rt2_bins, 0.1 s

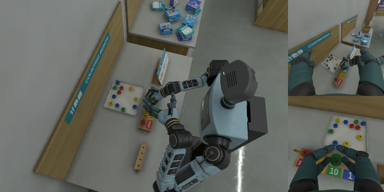R 431 -158 151, 68 9 -72, 14 -99 1, 3, tips 19 -11 128, 19 8 127, -19 22 131, -19 -21 131. L 359 58 574, 47 -82 -33, -88 -48 -7, 112, tips 19 66 131, 19 -66 131, -19 -66 131, -19 66 131. Base. Camera 372 475 1399, 6 -46 -89, -98 -19 3

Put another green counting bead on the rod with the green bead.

0 128 128 126 128 128 128 249 128 128 128 128 128 128 128 128 128 128 128 128 128 128 128 128 128 128 0 128 128 128 128 128 128 128 128 128 128 128 128 128 128 128
